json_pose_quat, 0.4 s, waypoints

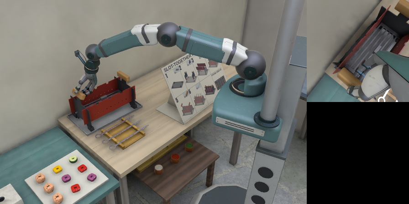R 796 197 188, 43 61 -67, -11 -70 -71, 20, tips 15 29 125, 21 64 125, 4 63 125. Base. Camera -146 1130 1042, 40 -70 -59, -88 -48 -2
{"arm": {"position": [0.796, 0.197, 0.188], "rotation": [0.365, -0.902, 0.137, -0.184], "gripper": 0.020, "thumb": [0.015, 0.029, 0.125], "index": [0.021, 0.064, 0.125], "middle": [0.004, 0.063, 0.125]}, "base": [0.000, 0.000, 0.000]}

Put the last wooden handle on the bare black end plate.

{"arm": {"position": [0.798, 0.201, 0.185], "gripper": 0.004, "thumb": [0.016, 0.032, 0.124], "index": [0.021, 0.061, 0.124], "middle": [0.004, 0.061, 0.124]}}
